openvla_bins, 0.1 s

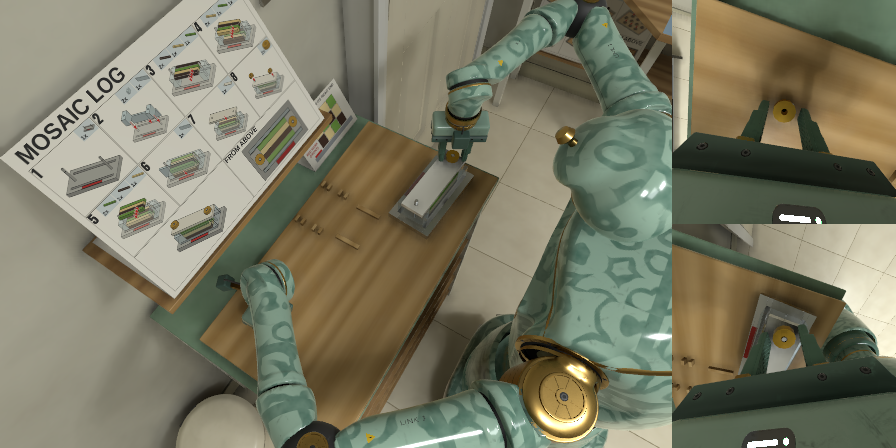R 262 -154 1056, 7 48 87, 100 1 -9, 39. L -138 185 980, -11 40 91, 50 -77 39, 41. Base. Camera 972, -7 -49 -87

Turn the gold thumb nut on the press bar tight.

128 128 128 125 107 90 91 128 128 128 128 128 128 96 128 128 128
